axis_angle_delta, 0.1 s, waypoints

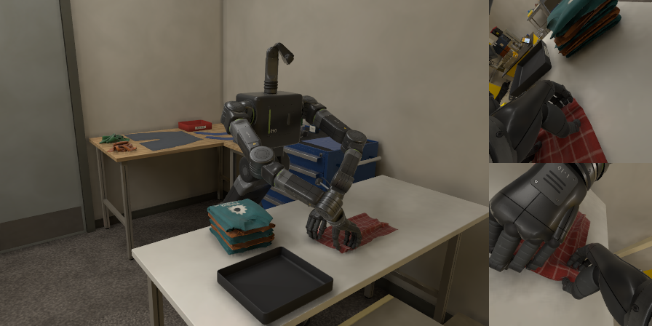R 577 -127 814, 0 3 -100, -1 100 3, 30, tips 16 30 122, 21 73 125, 4 77 124, -13 78 121, -27 79 109. L 456 -127 814, 0 0 -100, -1 100 0, 40, tips 15 -21 124, 21 -75 125, 4 -78 124, -13 -76 122, -27 -78 110. Base. Camera 1322 -1121 1482, -77 57 -29, 59 81 2

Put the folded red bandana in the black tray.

right position: 0.0 0.2 -0.1; rotation: 0.85 -0.53 -0.03 0.5; gripper: 2.0; thumb: 0.0 0.5 -0.1; index: 0.0 -0.5 -0.1; middle: 0.0 -0.5 -0.1; ring: 0.0 -0.6 0.0; little: 0.0 -0.5 0.0
left position: -0.1 0.2 -0.3; rotation: -0.96 -0.28 0.04 0.2; gripper: 1.7; thumb: 0.2 -1.9 -0.5; index: -0.1 0.9 -0.2; middle: 0.1 0.5 -0.1; ring: 0.0 0.3 0.0; little: 0.0 0.2 0.0
base: 0.0 -0.1 0.0
